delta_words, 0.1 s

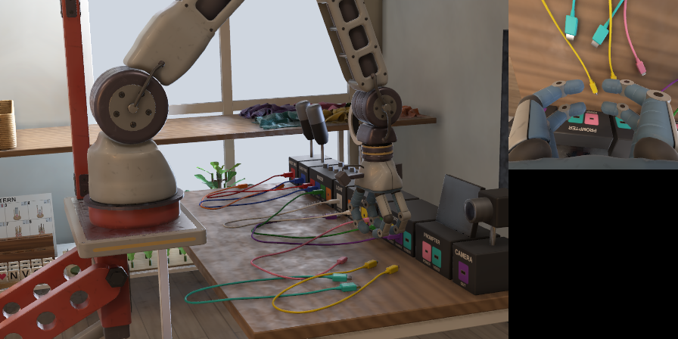R 227 445 1518, 2 100 0, -45 0 89, 23, tips 19 -19 130, 18 20 131, -18 19 131, -18 -19 130. Base. Camera 527, -1 20 98, 100 3 0

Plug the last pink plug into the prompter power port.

R left 24 away 20 ccw 9 open 1t500500500i500500500m500500500r500500500 B500500500
